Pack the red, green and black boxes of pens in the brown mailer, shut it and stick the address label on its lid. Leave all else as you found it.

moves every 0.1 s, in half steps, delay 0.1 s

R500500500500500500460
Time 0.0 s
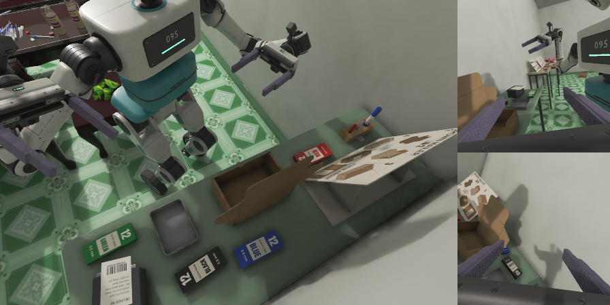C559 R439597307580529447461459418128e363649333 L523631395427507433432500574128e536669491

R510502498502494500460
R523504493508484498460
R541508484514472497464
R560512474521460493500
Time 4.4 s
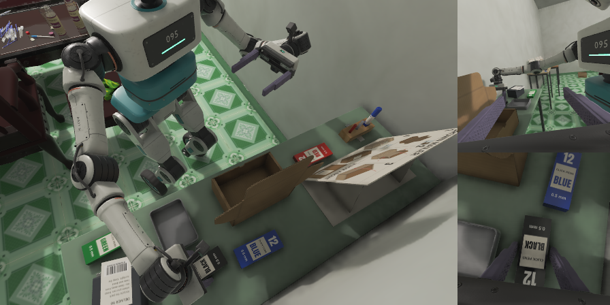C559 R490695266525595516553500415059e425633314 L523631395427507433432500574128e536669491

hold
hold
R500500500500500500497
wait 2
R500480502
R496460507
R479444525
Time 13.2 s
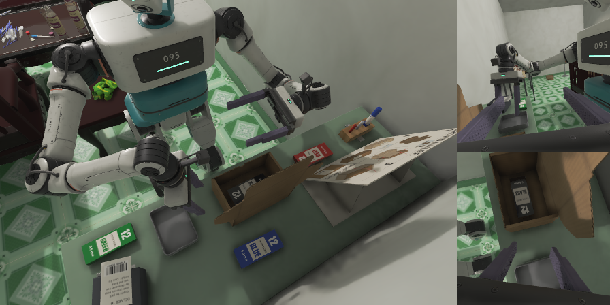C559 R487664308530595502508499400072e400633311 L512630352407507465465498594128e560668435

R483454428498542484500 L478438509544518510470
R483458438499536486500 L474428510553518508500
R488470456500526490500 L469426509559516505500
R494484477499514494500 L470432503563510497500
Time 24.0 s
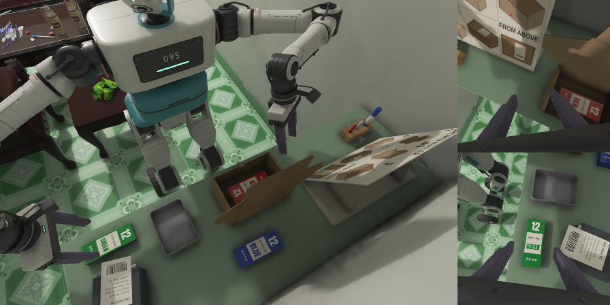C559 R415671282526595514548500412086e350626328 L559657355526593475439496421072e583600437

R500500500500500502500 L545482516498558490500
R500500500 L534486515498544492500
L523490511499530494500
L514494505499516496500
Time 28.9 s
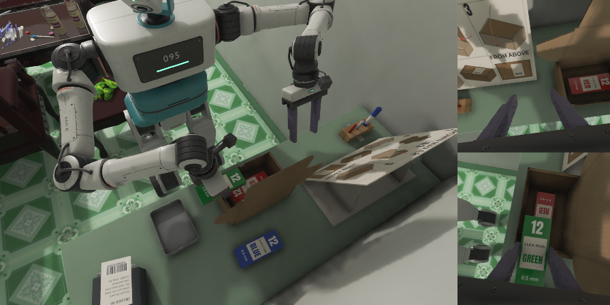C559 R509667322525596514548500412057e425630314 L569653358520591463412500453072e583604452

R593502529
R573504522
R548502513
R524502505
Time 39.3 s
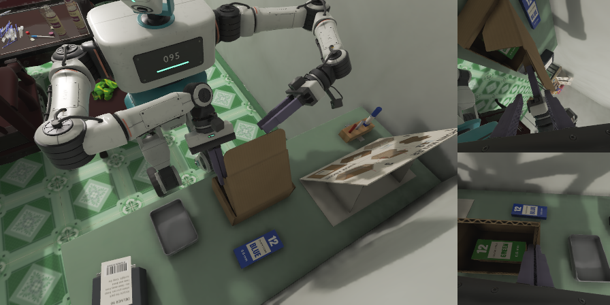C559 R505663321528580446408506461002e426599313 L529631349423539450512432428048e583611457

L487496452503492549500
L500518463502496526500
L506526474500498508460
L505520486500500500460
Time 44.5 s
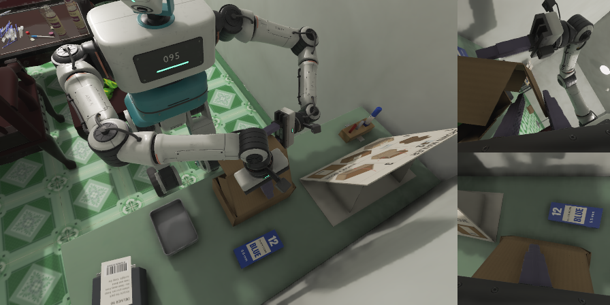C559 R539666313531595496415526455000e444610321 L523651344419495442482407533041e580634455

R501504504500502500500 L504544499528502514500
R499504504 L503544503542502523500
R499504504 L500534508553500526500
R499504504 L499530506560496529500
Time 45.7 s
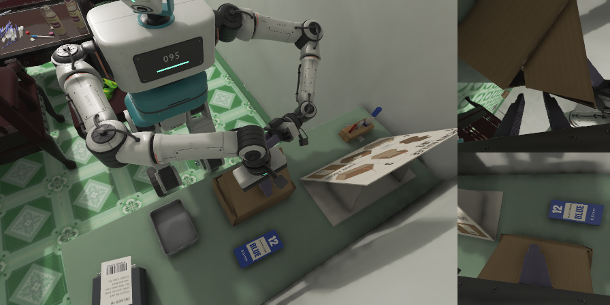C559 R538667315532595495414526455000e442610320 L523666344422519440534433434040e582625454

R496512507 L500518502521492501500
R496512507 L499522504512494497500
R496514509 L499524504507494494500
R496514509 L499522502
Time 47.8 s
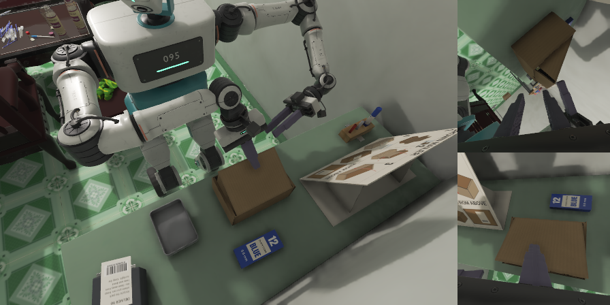C559 R529657333539590478414526456000e435601316 L545662368426528439538443428040e577616477

R497562505e506530499
R497560503500500502500 L500500498
R499548502
R499536502
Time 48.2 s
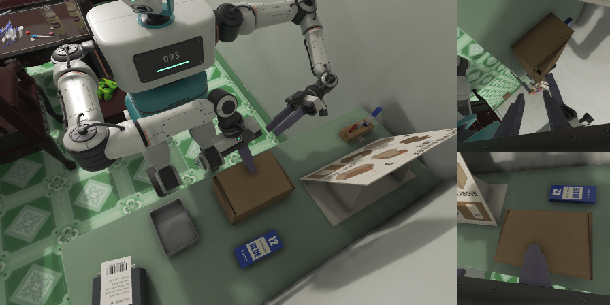C559 R528671335539589478414526456000e435608316 L545662369426528439538442428040e577616477

R500520500
hold
hold
R496486499
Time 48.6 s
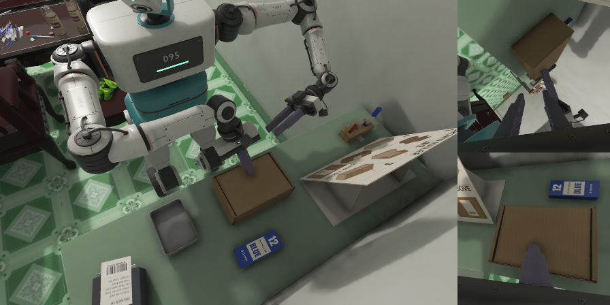C559 R528674335539589477414526456000e435609316 L545662369426528439538443428040e577616477

R486468495497496503540
R460460481486486503540
R431466467475478508540
R409480456470472511540
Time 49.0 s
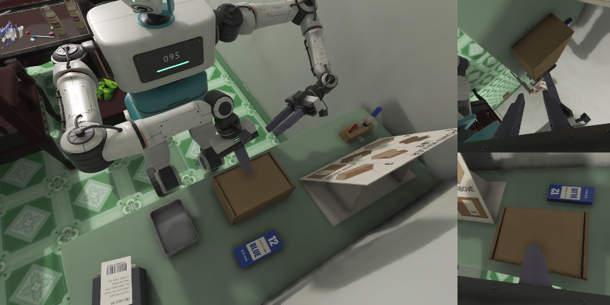C559 R524668333539589475416523450000e432605314 L546662369426528439538443427040e577616477

R402488451468470512540
R401492447466470512520e406474483
R405492444466470512500e403476490
R408492440466470512500e396484496
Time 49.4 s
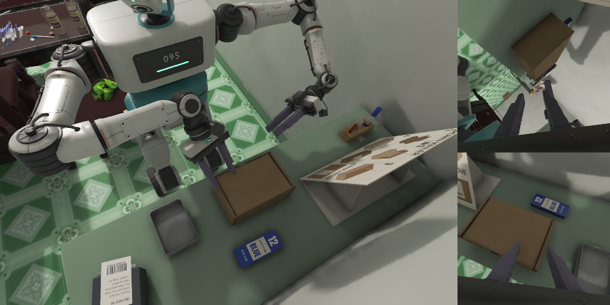C559 R501665322539583461430499428058e408598310 L545662368426528439538443427040e577616477

R409492437466470512500e387492502
R413492434468470512500e381498511
R414492432468470512500e376506523
R416492429468470512500
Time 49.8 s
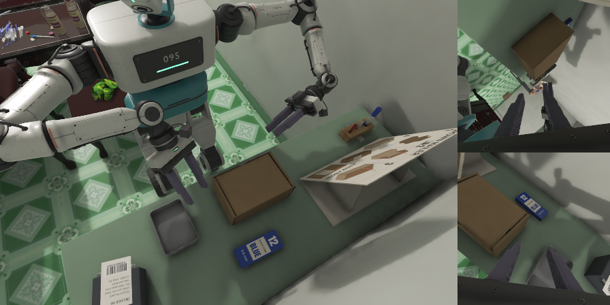C559 R481663308543575450450474417058e381598312 L545662368426528439538443428040e577616477

R414492432468472512500
R413490434466472512500
R412490439466470512500
R410490441466470512500
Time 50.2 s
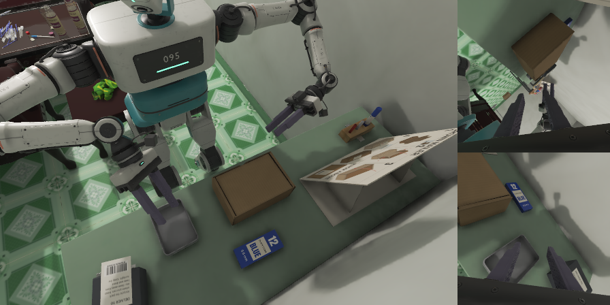C559 R462661293549566443472450418058e352606326 L545662369426528439538443428040e577616477

R407490446468470512500
R404490451468470512500
R405492455466470512500
R409492462468472512500e448542611
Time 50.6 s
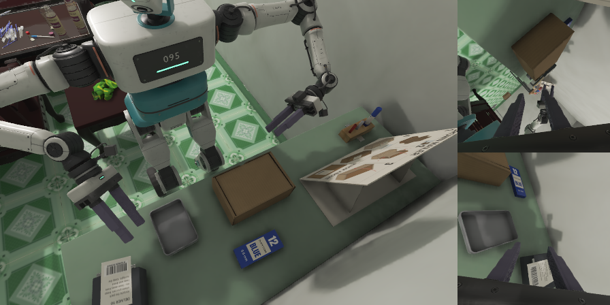C559 R442659282558556440494430429058e332617351 L545662369426528439538443428040e577616477

R415494469471474509500e464516593
R432492475477478507500e476496565
R451494483483486506500
R475496491489492505500
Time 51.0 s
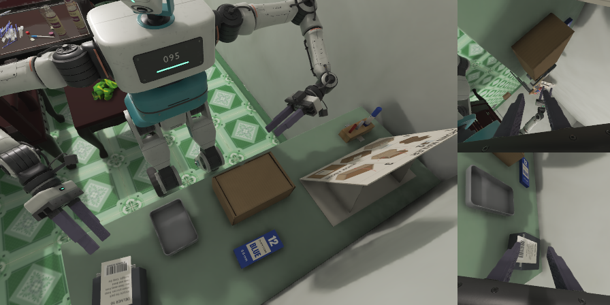C559 R427658276564549441509418443058e327619365 L545662369426528439538443427040e577616477

R491500498
hold
hold
R505516497
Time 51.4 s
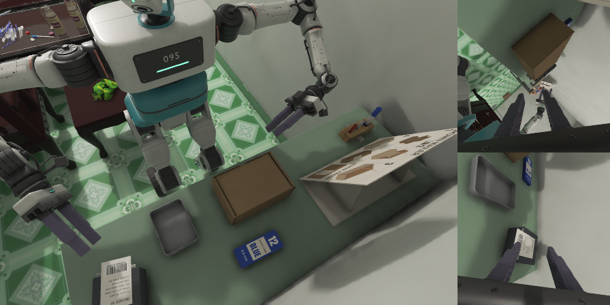C559 R423657275566547441513416447058e326618367 L545662368426528439538443427040e577616477

R512534489
R518552481500502500500
R524562478
R527552477
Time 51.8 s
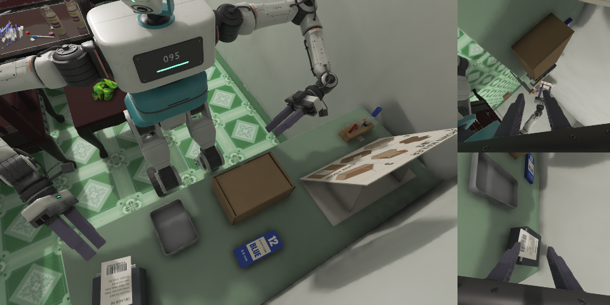C559 R426664273565547440512416447058e327618362 L545662368426528439538443427040e577616477

R527538477
R526524478
R520516481
R512510489
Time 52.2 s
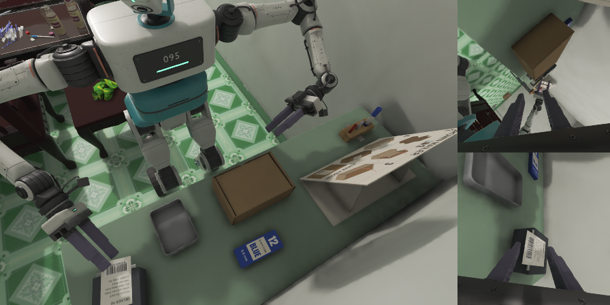C559 R432673267565547440512416447058e332618350 L545662368426528439538443427040e577616477

hold
R500500500
R500498500502500500460
R500500500502500500460
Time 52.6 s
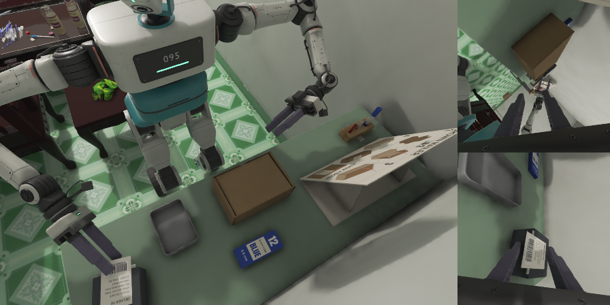C559 R433674266565547440512416447058e333618349 L545662369426528439538443427040e577616477

R500500500500500500460
hold
R500500500500500500460
R500500500500500500476
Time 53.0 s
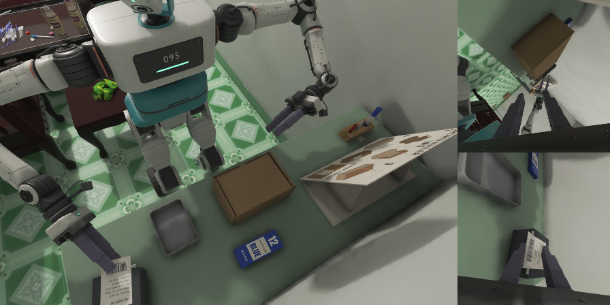C559 R433674266565547440512416447018e333617349 L545662368426528439538443427040e577616477

hold
R500500500
hold
hold
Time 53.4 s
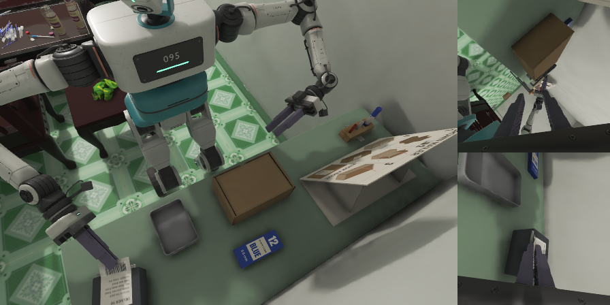C559 R433674266565547440512416447000e333617349 L545662368426528439538443427040e577616477

hold
hold
R497482505
R497462513
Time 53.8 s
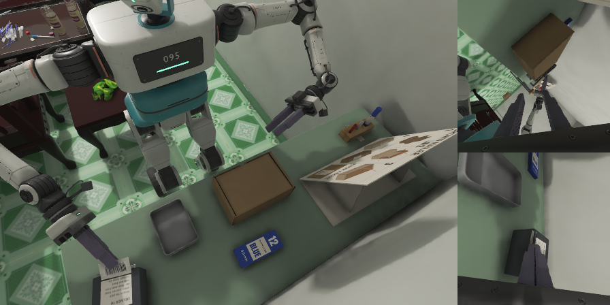C559 R433672266565547440512416447000e332618350 L545662368426528439538443427040e577616477

R494438528
R500422537
R529434546502498501500
R564452553504494501500
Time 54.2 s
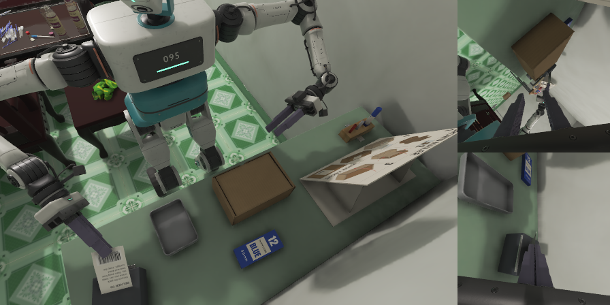C559 R435658274565548441513417446000e330618356 L545662369426528439538442428040e577616477

R585472554507492503500
R595486554507494503500
R599492555507494503500
R599492555507492503500
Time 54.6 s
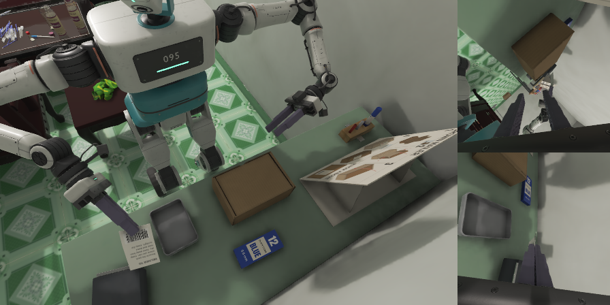C559 R452654285567551446516419443000e334615346 L545662368426528439538443427040e577616477

R599494555508492500500e574460415
R599494555508492500500e587456418
R597492553507492503500
R597492553507492503500
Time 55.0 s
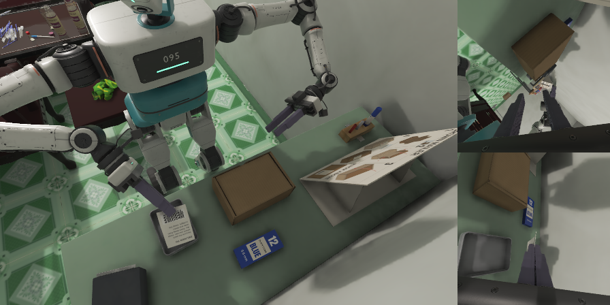C559 R474653296569555453521423440000e350606327 L545662368426528439538443427040e577616477

R597492555507492503500
R599492555507494503500e618468450
R599492555507494503500e618466462
R597492555507492503500e615472475
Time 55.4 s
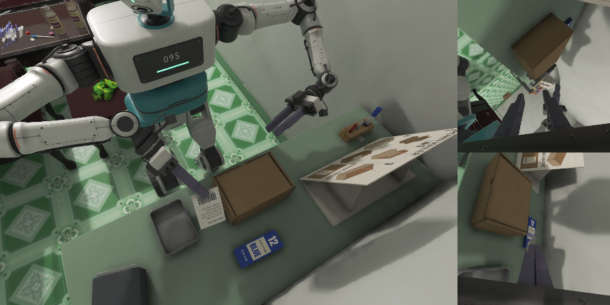C559 R495651308569559459526427437000e374599314 L545662368426528439538443427040e577616477

R597492555507492503500e611480484
R597492555508492500500e610482495
R592492552506492501500
R585492548506492501500
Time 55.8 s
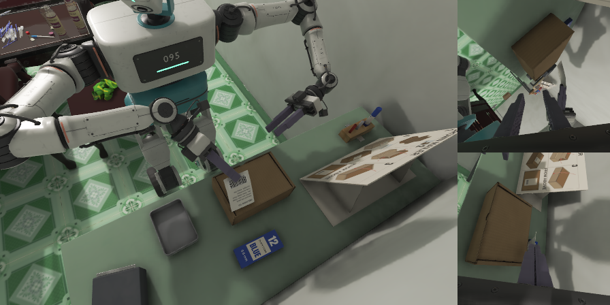C559 R517649320571562466530431435000e400594310 L545662368426528439538443427040e577616477

R566494536
R545494524502496501500
R522498513
hold
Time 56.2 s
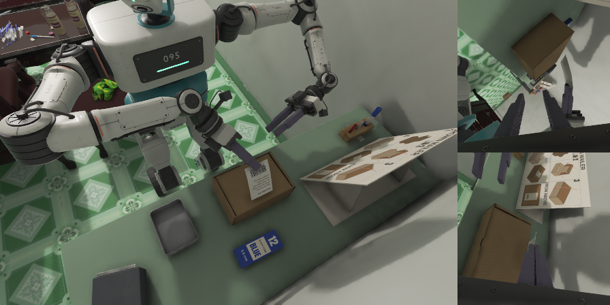C559 R530648328570565471534433434000e417592312 L545662369426528439538443427040e577616477

R500500500501500498500
hold
hold
R495516497e498502500
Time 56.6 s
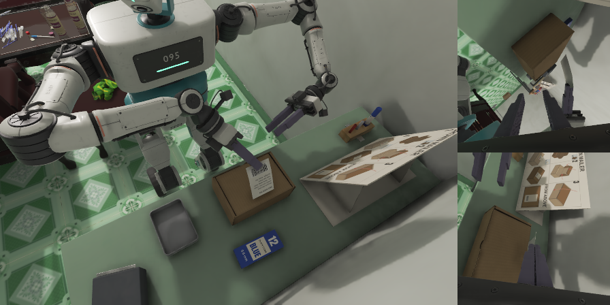C559 R530648328571564471533433433000e416593312 L545662368426528439538443427040e577616477

R491534496
R488542503
R489542513
R487542522
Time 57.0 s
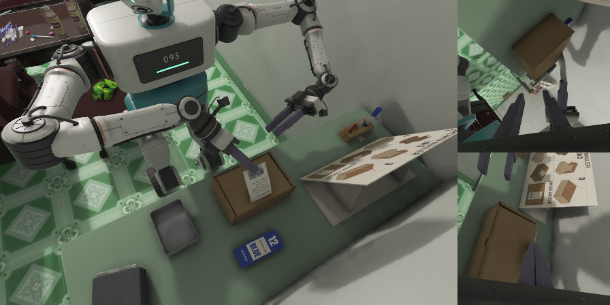C559 R528655328571564471533433433000e416596311 L545662368426528439538443427040e577616477

R487540524
R490538521
R493538514
R495536512e510518500
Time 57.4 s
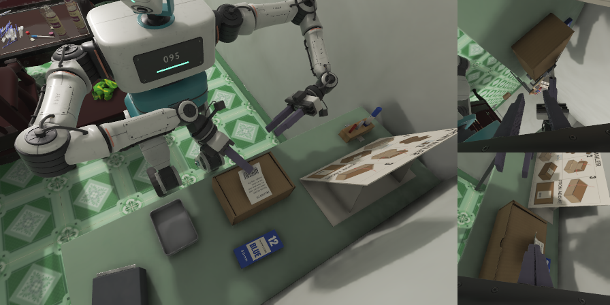C559 R525664332571564471533433433000e417602310 L545662369426528439538443427040e577616477

R496532507499500502516
R499518504
R498506500500500500500
R500500500
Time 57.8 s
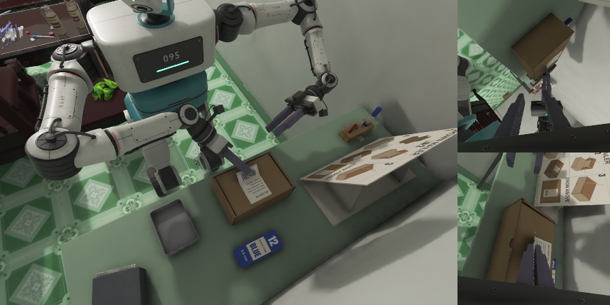C559 R525669334571564471534433434014e419605310 L545662368426528439538443428040e577615477

R500498500
R494494501
R489488505
R481484508
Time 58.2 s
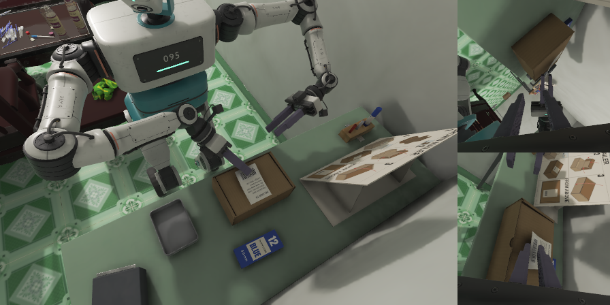C559 R524668334571564471533433434016e418605310 L545662368426528439538443427040e577616477

R478482509
R479482507
R485484506
R493492504
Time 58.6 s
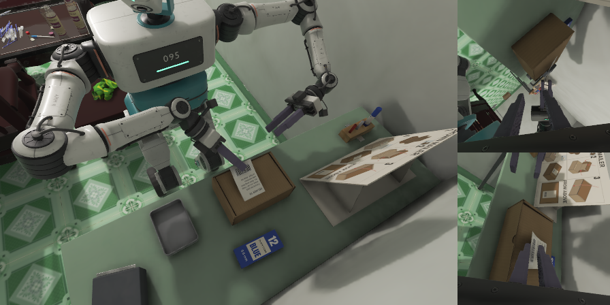C559 R519664336571564471533433434016e415602310 L545662368426528439538443427040e577616477

R498498500
hold
hold
R500500500500500500484
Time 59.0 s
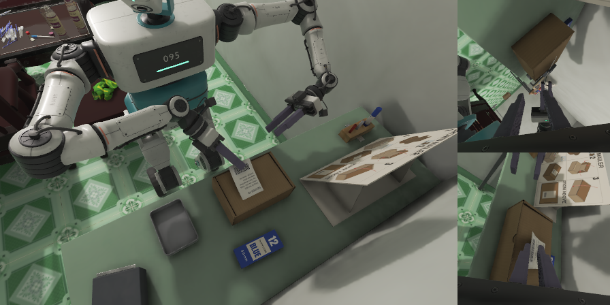C559 R519664336571564471533433434016e414602310 L545662368426528439538443427040e577616477

hold
hold
hold
hold
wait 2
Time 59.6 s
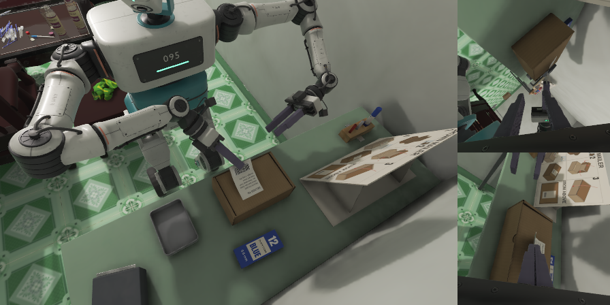C559 R519664336571564471533433434000e414602310 L545662368426528439538443427040e577616477

R508488492
R519472483
R527460473
R530458470e502466508
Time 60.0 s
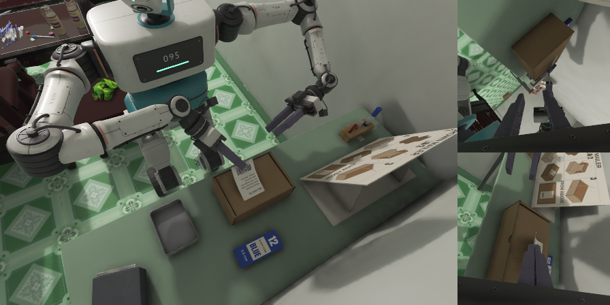C559 R521660334571564471533433434000e414599310 L545662368426528439538443427040e577615477

R530474472
R524498480
R510520498
R494534518
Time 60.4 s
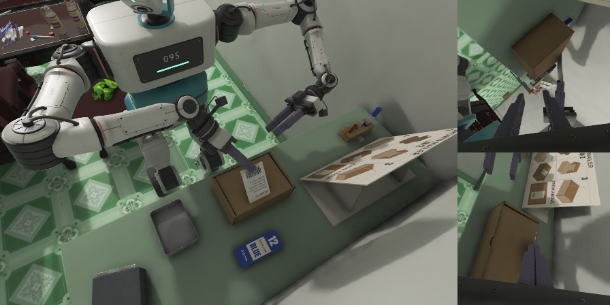C559 R527656328571564471534433434000e416596311 L545662369426528439538443427040e577616477

R489540525
R490544521
R493542512
R494538508500500500516
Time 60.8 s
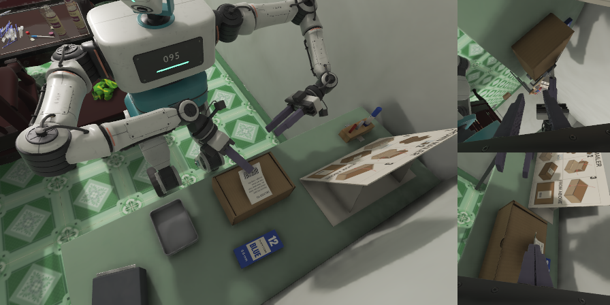C559 R525664332571564471533433434000e418602310 L545662369426528439538443427040e577616477

R497524505e506510501
hold
R500500500
hold
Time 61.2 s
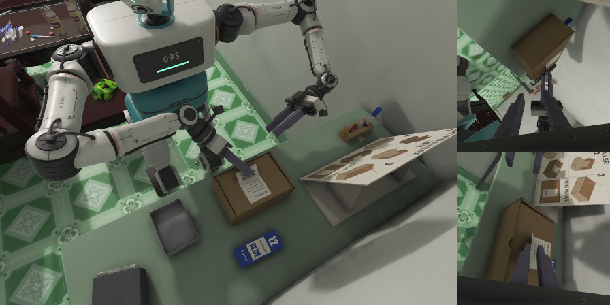C559 R525669334571564471533433434016e419605310 L545662369426528439538443427040e577616477

hold
R500500500502500501500
R497500505507500504500
R495500512512500507500
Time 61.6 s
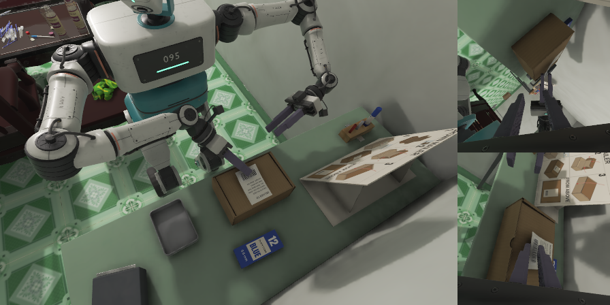C559 R525670334571565471534433433016e419605310 L545662368426528439538443427040e577616477

R493498516516500508500
R493498516518500508500
R493496514519500510500
R491496514519500510500
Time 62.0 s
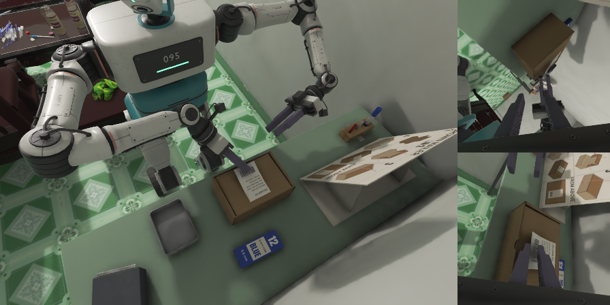C559 R523669337567571479537443426016e418603310 L545662369426528439538443427040e577616477

R493494514518500508500
R495494512516500507500
R497496507509500504500
R499498502
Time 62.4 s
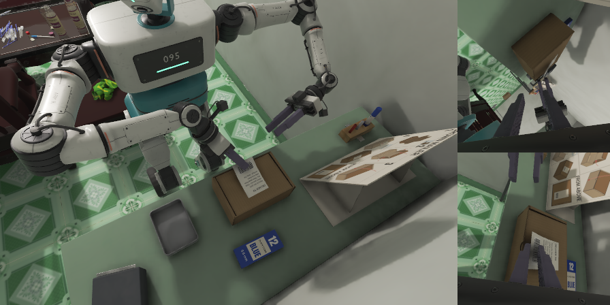C559 R522668339562578489540456420016e416600310 L545662368426528439538443427040e577616477

hold
hold
R504502491 L496500484500502492460
R508506480 L490502465502506483500
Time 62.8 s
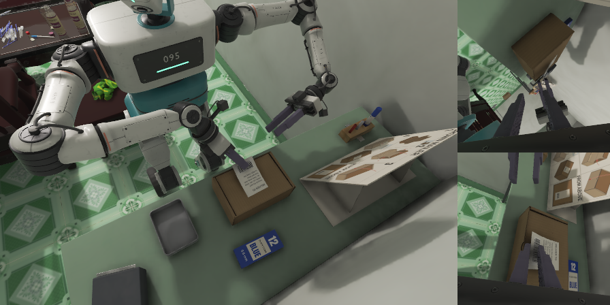C559 R522668340562578490541457419016e416600310 L545662368426528439538443427040e577616477

R509506475e498494500 L485502444504510474500
R507504478e498496500 L481504428504512466500
R505502488 L480502416504514458500e526498410
L479504410506514455500e523488396
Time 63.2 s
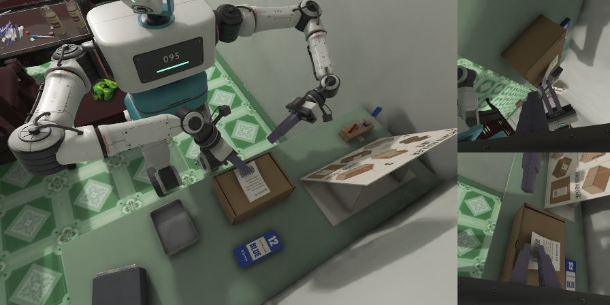C559 R523669335561578490541457419016e416600310 L542662357428543445522439424000e581618467

R500500500 L478502409505514454500
L479504410505516454500
L481502410504516456500
L481504412504514458500
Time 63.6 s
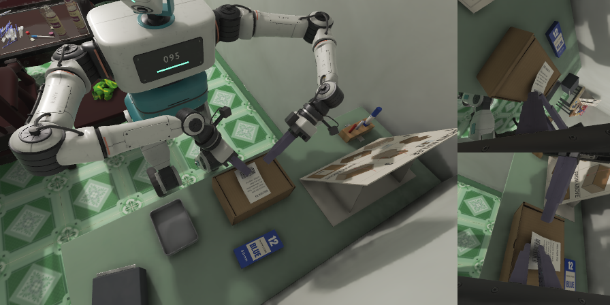C559 R523669335561578490541457419016e416600310 L537663335443570457487441421000e583612436

L481516420504510464500
L481530435502508473500
L484536459501504485500
L489534478
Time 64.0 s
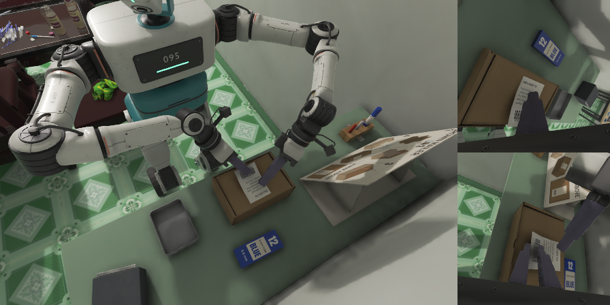C559 R523669335561578490541457419016e416600310 L533667319458583463467448421000e578609416

L494530491
L497526497
L498522500
L498518500
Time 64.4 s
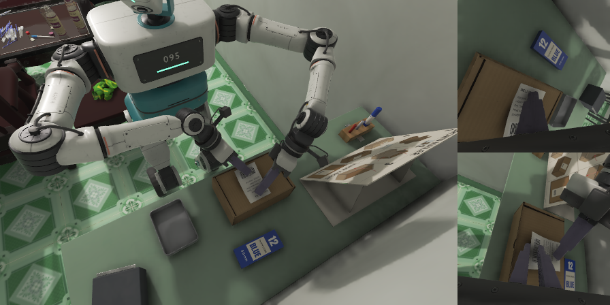C559 R523669335562578490541457419016e416600310 L532673317459583463467448421000e578610415

L498518500
hold
hold
hold
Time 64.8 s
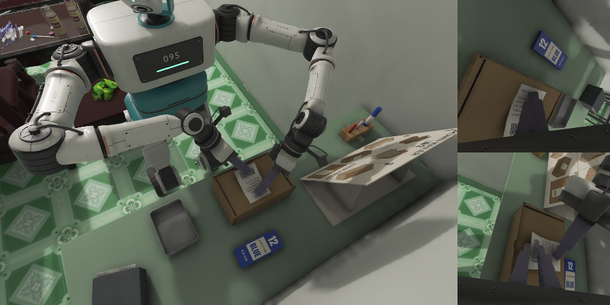C559 R523669335562578490541457419016e416600310 L532673317459583462467448421000e578611415

hold
R501502498
hold
hold
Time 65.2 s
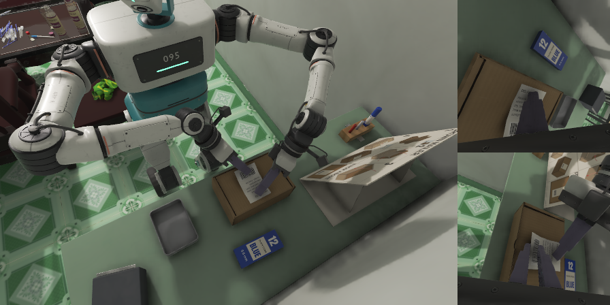C559 R523669335562578490541457419016e416600310 L532673317459583462467448421000e578611415

R501500498
hold
hold
R490494511
